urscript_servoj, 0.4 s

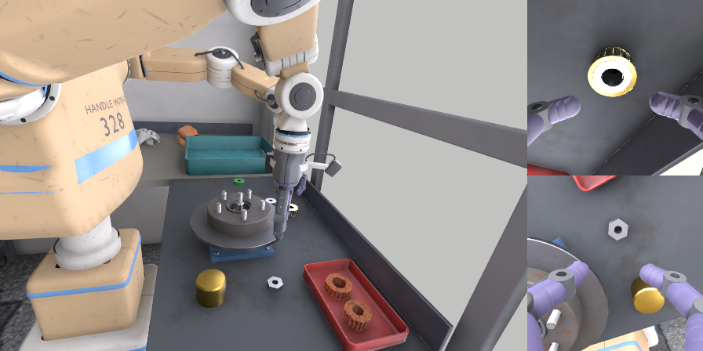R joints 117 17 -116 100 -68 21 -71, 395 -166 154, 0 0 -100, -44 -90 0, 42, tips 0 -30 146, 0 28 147. L joints 96 2 -119 54 -56 21 2, 528 111 58, 11 -17 -98, 83 55 0, 53, tips 0 35 134, 0 -35 134. Torso joints 487. Base. Camera 238 -574 427, 25 89 -38, 97 -24 8
servoj([2.0500, 0.2883, -2.0190, 1.7522, -1.1844, 0.3723, -1.2458]) # right
rq_move(171) # right
set_thumb([0.000, -0.030, 0.146]) # right
set_index([0.000, 0.028, 0.147]) # right
servoj([1.6815, 0.0411, -2.0816, 0.9361, -0.9808, 0.3629, 0.0324]) # left
rq_move(147) # left
set_thumb([0.000, 0.035, 0.134]) # left
set_index([0.000, -0.035, 0.134]) # left
set_torso([0.487])
set_base([0.000, 0.000, 0.0000])

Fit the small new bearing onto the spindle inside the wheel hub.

servoj([1.9511, 0.2823, -2.0555, 1.7373, -1.1382, 0.2770, -1.2398]) # right
set_thumb([0.000, -0.029, 0.145]) # right
set_index([0.000, 0.029, 0.147]) # right
servoj([1.6118, 0.0087, -2.0717, 0.8709, -0.9717, 0.3092, 0.1208]) # left
set_index([0.000, -0.036, 0.135]) # left
set_base([0.000, 0.000, 0.0002])
